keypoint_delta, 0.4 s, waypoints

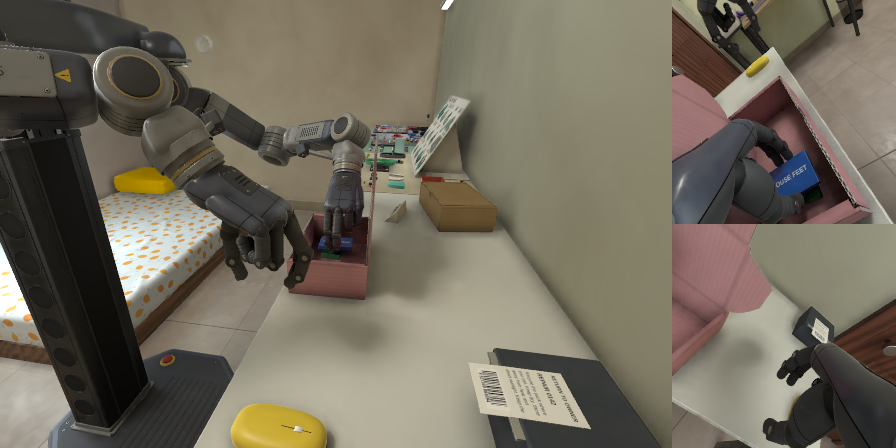R -84 221 361, 2 100 0, 99 -2 -14, 50, tips 15 14 124, 24 79 126, 6 79 125, -10 40 66, -21 39 59. L 2 310 641, -1 100 -2, 13 2 99, 39, tips 15 -16 124, 23 -70 126, 6 -71 125, -10 -43 56, -22 -42 51. Base. Camera 1149, 0 39 92, 100 -1 0

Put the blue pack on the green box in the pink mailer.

R500500500500501499500501499t500500500i500500500m500500500r500500500l500500500 L500507501501501504500500494t500503500i500497500m500497500r500500500l501501501 B500500500
